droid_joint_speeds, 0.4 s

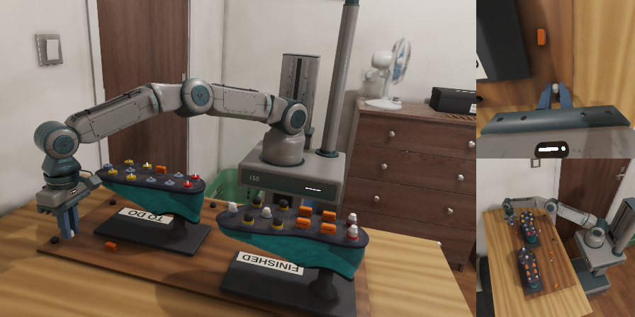R joints 38 72 21 35 -21 75 -118, 670 -376 870, -1 0 -100, 100 4 -1, 14. Torso joints 517. Base. Camera 1203 183 1334, -89 -27 -36, -31 95 6

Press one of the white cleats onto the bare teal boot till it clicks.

[0.06, -0.27, 0.02, -0.14, 0.05, 0.39, -0.12, 1.00, 0.000, 0.000, 0.000, 0.000]
